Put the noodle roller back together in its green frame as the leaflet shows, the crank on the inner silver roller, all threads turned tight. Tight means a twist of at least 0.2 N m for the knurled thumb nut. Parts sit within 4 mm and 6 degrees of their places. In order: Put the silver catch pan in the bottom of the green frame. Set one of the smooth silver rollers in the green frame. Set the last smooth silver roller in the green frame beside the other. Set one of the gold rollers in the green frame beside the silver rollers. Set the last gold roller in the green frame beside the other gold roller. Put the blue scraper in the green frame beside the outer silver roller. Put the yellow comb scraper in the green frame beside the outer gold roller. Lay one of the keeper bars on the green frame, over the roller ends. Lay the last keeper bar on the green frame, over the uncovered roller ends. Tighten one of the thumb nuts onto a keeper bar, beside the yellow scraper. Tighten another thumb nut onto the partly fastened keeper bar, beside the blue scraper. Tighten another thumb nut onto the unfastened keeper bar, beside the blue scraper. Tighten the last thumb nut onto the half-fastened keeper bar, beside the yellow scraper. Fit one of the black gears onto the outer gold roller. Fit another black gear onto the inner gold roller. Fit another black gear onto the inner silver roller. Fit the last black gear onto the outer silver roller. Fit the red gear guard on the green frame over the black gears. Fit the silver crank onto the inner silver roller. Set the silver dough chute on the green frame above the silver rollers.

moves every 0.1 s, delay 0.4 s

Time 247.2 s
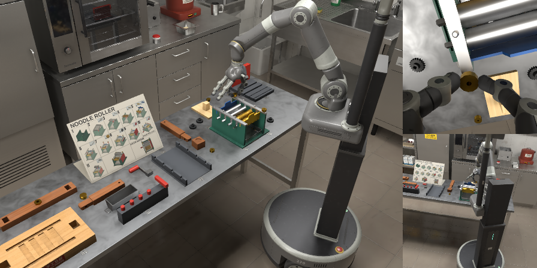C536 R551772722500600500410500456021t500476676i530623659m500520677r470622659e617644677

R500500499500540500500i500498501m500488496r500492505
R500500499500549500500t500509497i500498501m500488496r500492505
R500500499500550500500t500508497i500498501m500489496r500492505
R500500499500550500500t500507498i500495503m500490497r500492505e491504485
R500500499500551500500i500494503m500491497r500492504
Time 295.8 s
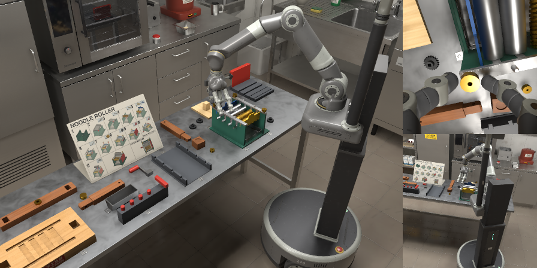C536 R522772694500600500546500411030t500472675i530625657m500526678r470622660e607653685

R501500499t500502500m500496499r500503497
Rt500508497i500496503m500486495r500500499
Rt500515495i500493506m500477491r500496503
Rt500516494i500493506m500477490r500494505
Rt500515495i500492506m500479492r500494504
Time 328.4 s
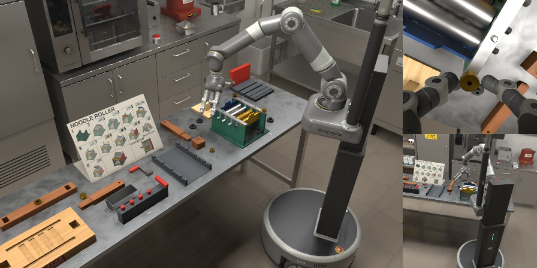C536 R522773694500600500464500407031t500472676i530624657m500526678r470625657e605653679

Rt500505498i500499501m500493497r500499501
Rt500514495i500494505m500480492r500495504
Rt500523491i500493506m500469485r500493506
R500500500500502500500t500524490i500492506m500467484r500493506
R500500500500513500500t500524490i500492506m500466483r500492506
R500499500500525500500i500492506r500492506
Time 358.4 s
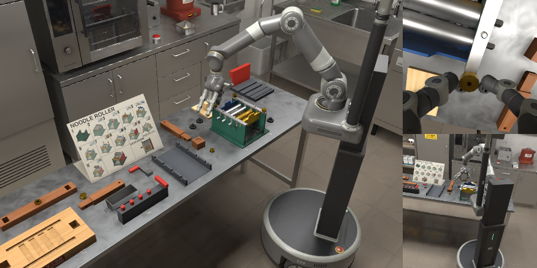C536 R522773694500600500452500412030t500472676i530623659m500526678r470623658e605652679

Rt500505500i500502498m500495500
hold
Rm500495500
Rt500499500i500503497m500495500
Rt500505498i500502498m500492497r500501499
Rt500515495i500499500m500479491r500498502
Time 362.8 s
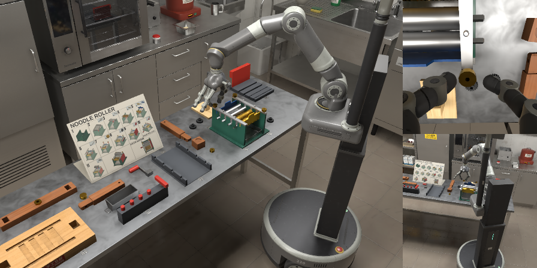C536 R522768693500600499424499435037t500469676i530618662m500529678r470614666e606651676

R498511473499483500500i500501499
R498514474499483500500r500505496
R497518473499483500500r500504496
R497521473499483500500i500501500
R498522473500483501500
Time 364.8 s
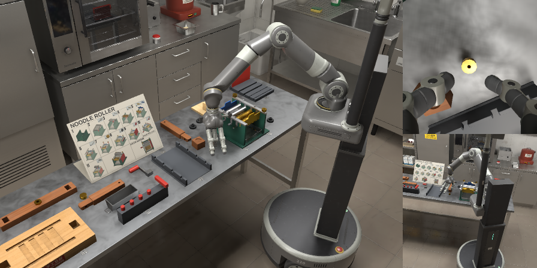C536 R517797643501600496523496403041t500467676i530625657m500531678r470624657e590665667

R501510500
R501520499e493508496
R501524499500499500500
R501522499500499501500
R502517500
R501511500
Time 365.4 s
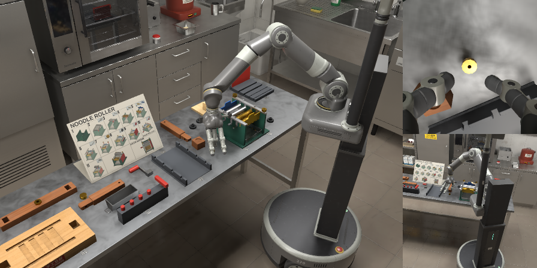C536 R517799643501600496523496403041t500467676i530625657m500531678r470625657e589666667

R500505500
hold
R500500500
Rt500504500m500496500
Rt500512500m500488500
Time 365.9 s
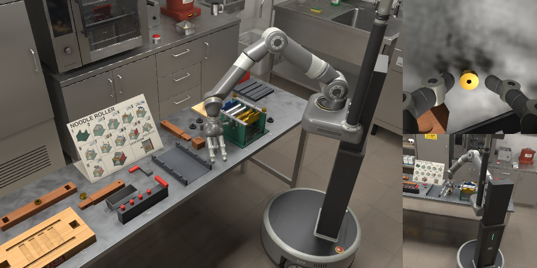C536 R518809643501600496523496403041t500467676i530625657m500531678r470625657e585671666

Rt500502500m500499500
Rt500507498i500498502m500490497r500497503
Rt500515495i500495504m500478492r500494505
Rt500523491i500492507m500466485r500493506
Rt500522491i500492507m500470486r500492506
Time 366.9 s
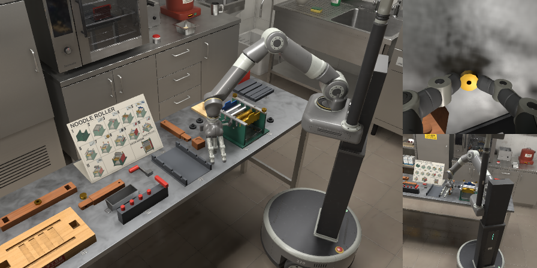C536 R518810643501600496523496403018t500477674i530615665m500519676r470615664e585672666

R500488500i500493504r500492505
R500489500i500494503r500492505
R501489500
R501493500i500496502
Ri500495502r500499500
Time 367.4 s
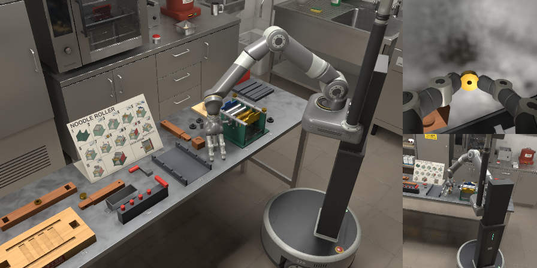C536 R518806643501600496523496403018t500477675i530606671m500519676r470605671e586670666

hold
hold
R509490503500497500500i500498501r500498501
R518479506500493500500
R525470508500490501500
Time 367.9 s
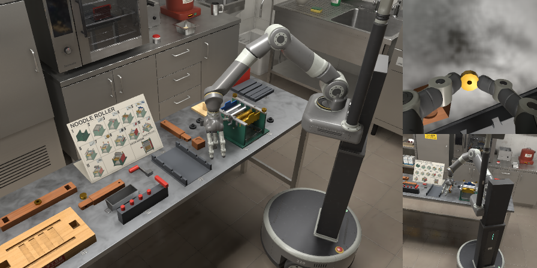C536 R518802643501600496523496403018t500477675i530597675m500519676r470598676e588667666

R530467510501488500500
R533464510501487500500
R534462511501486500500
R535461511501486499500
R535462511501486499500
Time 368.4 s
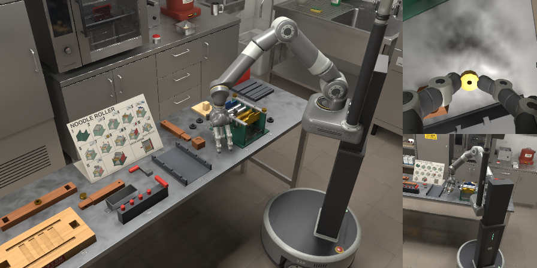C536 R526793646500600497535497406018t500477675i530595676m500519676r470596676e595660669

R535467511501486499500
R534472511501487499500
R529482509501489499500
R523493507501491499500
R515502505500494499500
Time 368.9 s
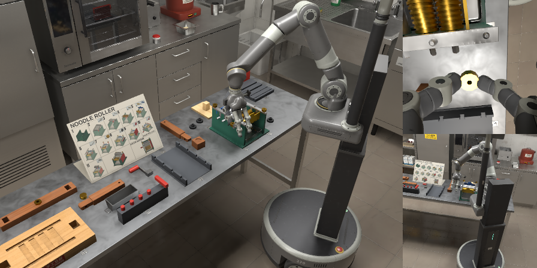C536 R545772652499600499558499419018t500477675i530595676m500519676r470596676e618643672

R508506503500497499500
R503505502
R501502500
hold
hold
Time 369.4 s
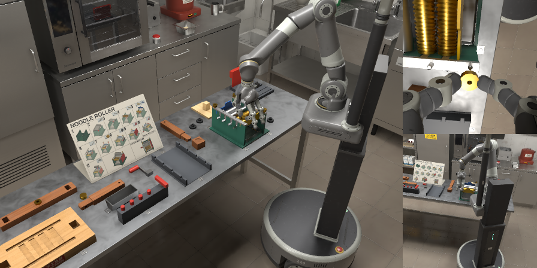C536 R558767656500600500571500430018t500478675i530595676m500519676r470596676e634636671

R500502500
R500504500
R500505501
R500505501
R500504500
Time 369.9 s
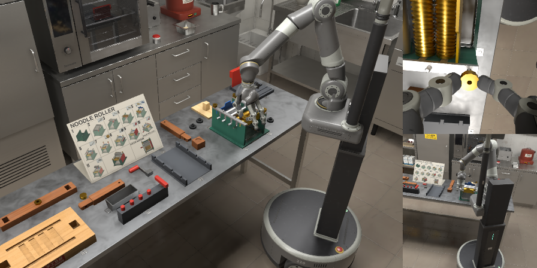C536 R558768656500600500572500430018t500478675i530595676m500519676r470596676e633636671

R500504500
R500504500
R500504500
R500503500
R500502499
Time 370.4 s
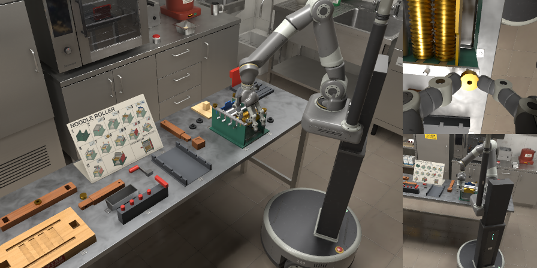C536 R558771656500600500572500430018t500478675i530595676m500519676r470596676e631637671

hold
hold
R500502500500521500500
R500502500500542500500
R500502499500550500500
R500502499500551500500
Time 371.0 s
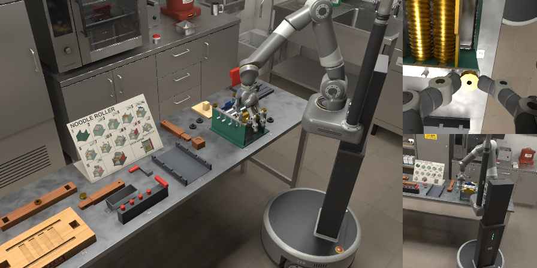C536 R558772656500600500572500430018t500477675i530595676m500519676r470596676e630637672

R500502500500551500500
R500502499500550500500
R500502499500550500500
R501502499500551499500
R501502499500551499500
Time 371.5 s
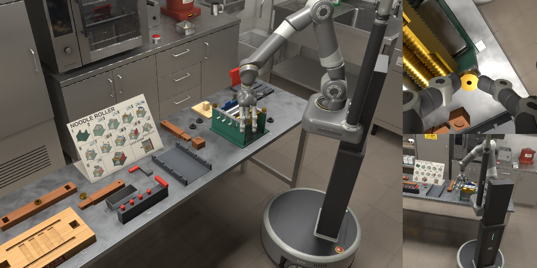C536 R558772656500600499500499400018t500477675i530595676m500519676r470596676e631637669

R501502499500550500500
R501502499500550500500
R501502499500551499500
R501502499500551499500
R501502498500550500500
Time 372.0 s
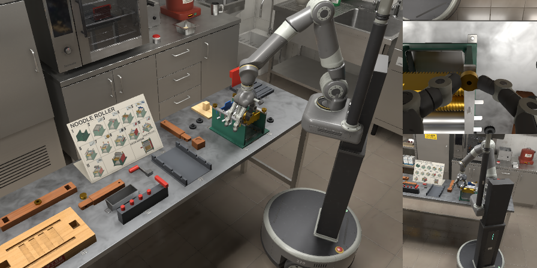C536 R558772656500600500418500442018t500477675i530595676m500519676r470596676e631637666

R501502498500550500500
R500502498500551499500
R500502498500551499500
R500502498500550500500t500516494m500476490
R500502498500550500500t500505498m500492497
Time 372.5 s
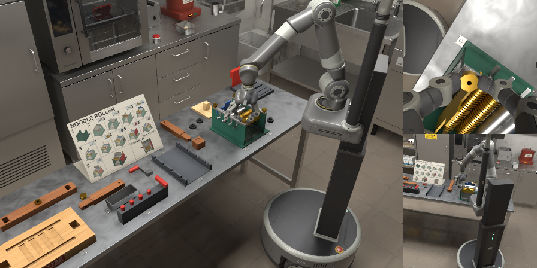C536 R558772656499600500406499533018t500477675i530595676m500519676r470596676e631636663

R500502498500544500500t500499500m500501500
R500502498500508500500t500498500m500501500
R500501499499470500500t500497500m500501500
R500500500499453500500
R500500500500450500500
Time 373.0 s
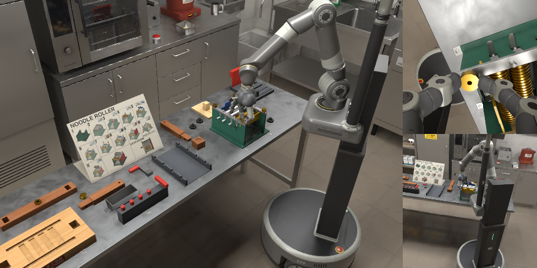C536 R558772656500600500472500596020t500477675i530595676m500520676r470596676e631637659

R500500499500450500500m500498499
R500500500500450500500
R500500501500450500500m500498499e500500502
R500500500500450500500m500498500
R500500499500450500500
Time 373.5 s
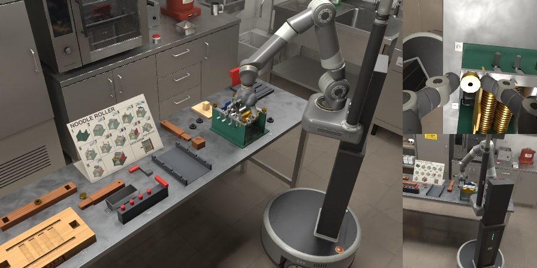C536 R558773656500600500422500562026t500474675i530595676m500523677r470596676e631637661

R500500501500450500500
R500500501500450500500
R500500500500450500500m500500499
R501500500500451500500m500500499
R500500500500451500500t500501500
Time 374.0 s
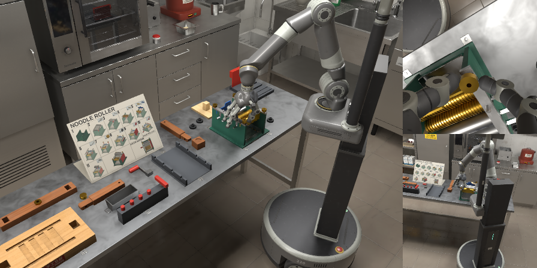C536 R558773656500600500408500462024t500474675i530595676m500522676r470596676e631637664

R500500500500450500500m500500501
R500500500500450500500
R500500501500450500500
R500500500500450500500
R500500500500450500500
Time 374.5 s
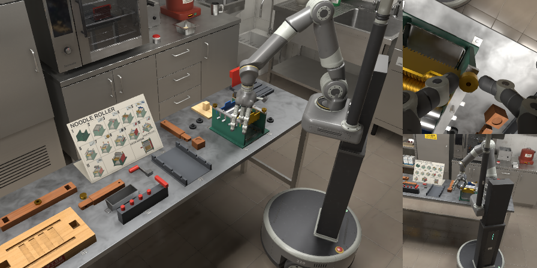C536 R558773656500600500469500405025t500474675i530595676m500522676r470596676e630637667

R500500500500454500500
R500500500500472500500
R500500500500491500500m500500499
hold
Rt500499500i500530480m500503501r500529481
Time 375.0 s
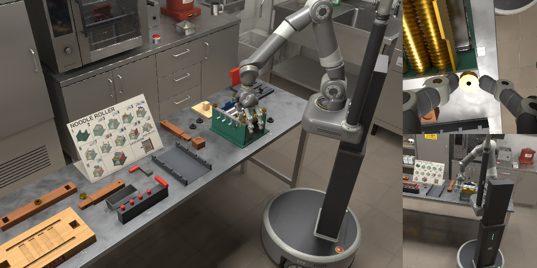C536 R558773656500600500560500420025t500474675i530595676m500522677r470596676e630637670

Rt500507498i500527483m500490498r500526483
Rt500515495i500516490m500477492r500514490
Rt500522491i500494504m500467485r500499501
Rt500521492i500492506m500470486r500495504
R500499501i500492505m500471487r500497502
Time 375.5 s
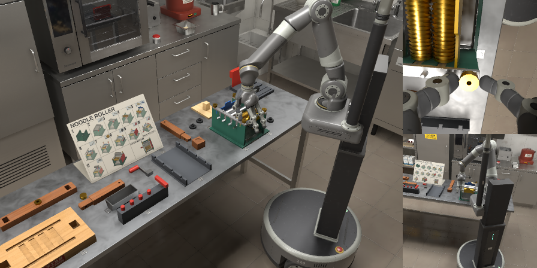C536 R558773656500600500572500430026t500474675i530609669m500523677r470610669e630637671

Rt500519493i500492505m500473488r500496502
Rt500518494i500492505m500474489r500497502
Rt500516494i500492505m500475490r500495503
Ri500492504m500477490r500493504
Rt500514495i500492504m500478491r500495503
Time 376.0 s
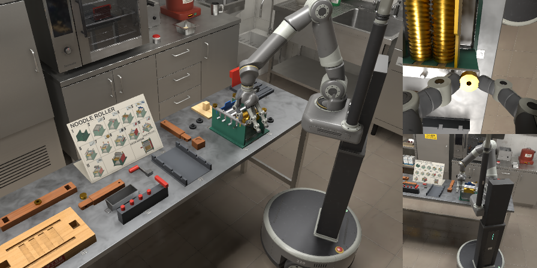C536 R558773656500600500572500430019t500477674i530610668m500519676r470611668e630637671

R500500500500511500500t500513495i500493503m500480492r500495502
R500500500500531500500t500512496m500481493r500496502
R500499500500545500500m500482493r500496502
R501500500500550500500t500511496r500495502
R501500500500550500500m500483493
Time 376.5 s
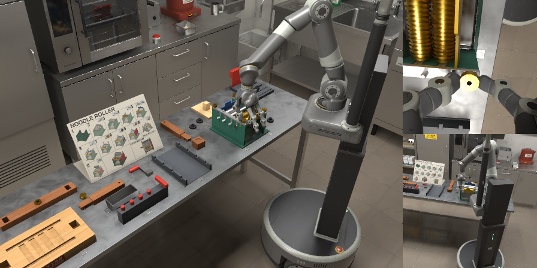C536 R558773656500600500570500429020t500477675i530598675m500520677r470604672e630637672

R501500500500550500500t500511496m500483494r500496501
R501500500500550500500m500484494r500498501
R501499500500550499500
R501500500500550499500
R501500499500550500500
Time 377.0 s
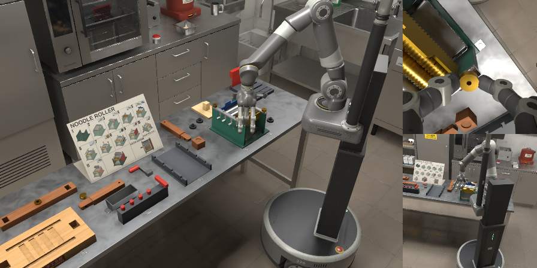C536 R558773656500600500491499400020t500476675i530595676m500520677r470596675e630637668

R502499499500550500500
R501500499500550500500
R501500499500550499500
R501499499500550500500
R501500498500550500500
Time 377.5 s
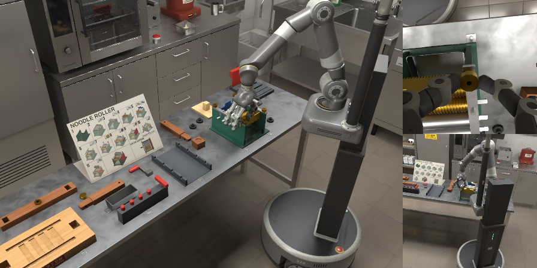C536 R558773656500600500413500451020t500476675i530595676m500520677r470595676e631637665

R501499498500549500500
R501499498500549500500
R501500498500550500500t500510497m500484494
R500500498499550500500t500505498m500492497
R500499498499550500500t500499500m500499500
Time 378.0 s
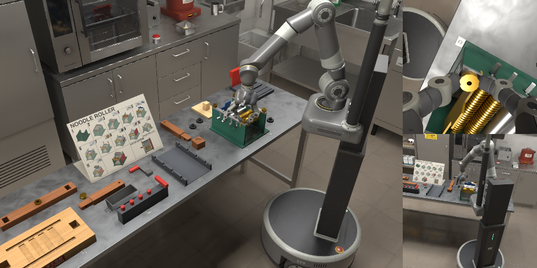C536 R558773657500600500410500543020t500476675i530595676m500520677r470595676e631637662

R500499498500527500500t500498500m500501500
R500500499500486500500t500497500m500502500
R500500499500458500500
R500500500500450500500t500499500
R500500500500449500500
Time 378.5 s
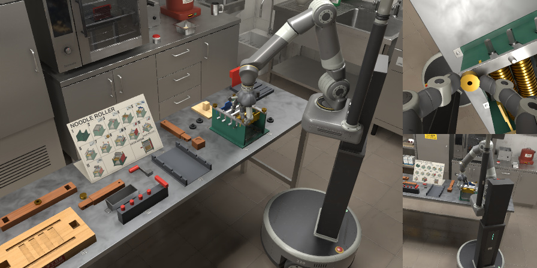C536 R558772656500600500479500598023t500476675i530595676m500522677r470595676e631637659

R500500500500450500500m500499499
R500500500500450500500
R501500500500450500500i500511494m500501500r500511494
R501500500500450500500t500499501i500518490m500502501r500517491
R500500500500450500500
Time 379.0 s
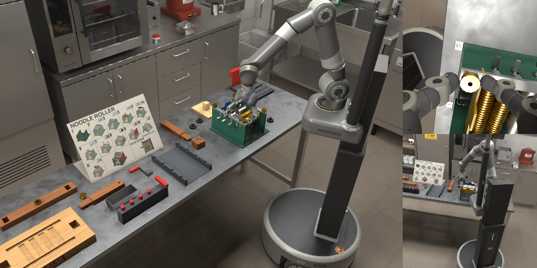C536 R558773656500600500416500554027t500474675i530595676m500524677r470595676e631637661

R500500500500450500500i500510494r500511493
R500500500500451500500t500499500i500509494m500501500r500510492e499500502
R500500500500451500500i500509493r500510492
R500500500500450500500i500509493r500509493
R500500501500450500500i500507495r500506495
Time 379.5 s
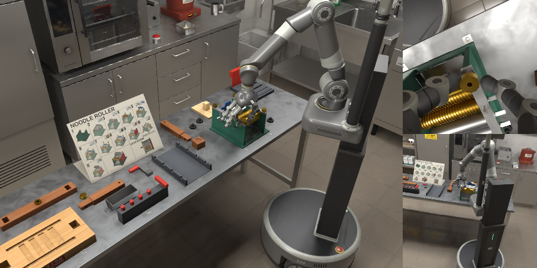C536 R558773656500600500408500462029t500473676i530611667m500525678r470611668e631637664

R500500501500451500500i500505496r500504497
R500499500500450500500
R500500500501450500500
R500500500500451500500t500505500m500496500
R500500500500451500500
